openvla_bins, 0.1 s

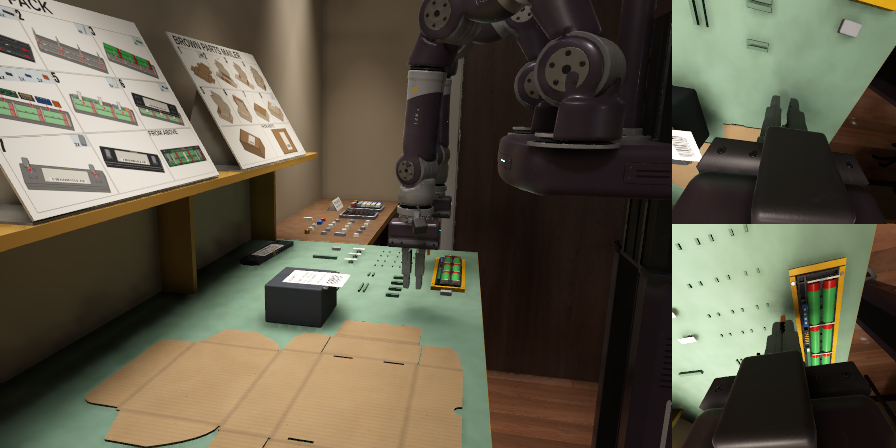R 236 50 1320, -2 98 21, 97 7 -23, 5. L 153 114 1038, -1 98 21, 97 5 -23, 13. Base. Camera 384, 1 -98 -21

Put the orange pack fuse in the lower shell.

133 130 132 128 128 128 0 128 128 128 128 128 128 35 128 128 128
